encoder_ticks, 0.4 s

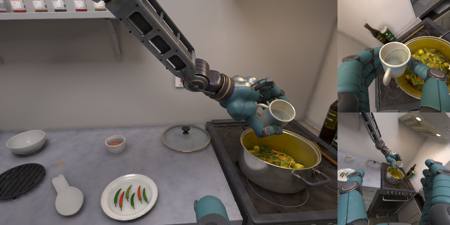R joints 27 22 3 138 101 65 -109, 631 -94 399, 64 77 -7, 72 -56 42, 202, tips 0 -119 232, 37 116 235, 0 116 235, -37 116 235. L joints 6 56 -11 77 119 22 -97, 1085 248 204, 84 -26 -48, -53 -62 -58, 79, tips 0 57 231, 37 -44 234, 0 -50 234, -37 -48 235. Torso joints 218. Camera 453 -116 527, 43 79 -44, 87 -48 -2
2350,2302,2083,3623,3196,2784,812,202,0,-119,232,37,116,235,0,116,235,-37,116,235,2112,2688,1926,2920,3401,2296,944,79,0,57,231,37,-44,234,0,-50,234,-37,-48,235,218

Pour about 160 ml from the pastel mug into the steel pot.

2350,2303,2083,3622,3195,2785,812,202,0,-119,232,37,116,235,0,116,235,-37,116,235,2079,2700,1875,2910,3420,2313,841,64,0,35,227,37,-32,232,0,-38,232,-37,-36,232,218
